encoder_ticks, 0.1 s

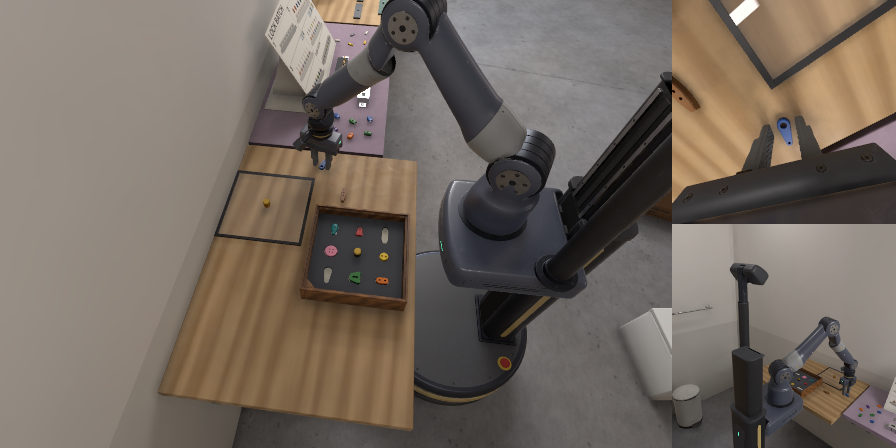R joints 23 56 82 0 43 -96, 510 -194 19, 0 0 -100, 96 -30 0, 31. Torso joints 525. Base. Camera 382 596 871, 6 -56 -83, -99 -12 1
2313,2680,2979,2045,2532,957,31,525,0,0,2048

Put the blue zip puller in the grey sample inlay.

2313,2687,2978,2045,2527,958,13,525,0,0,2048
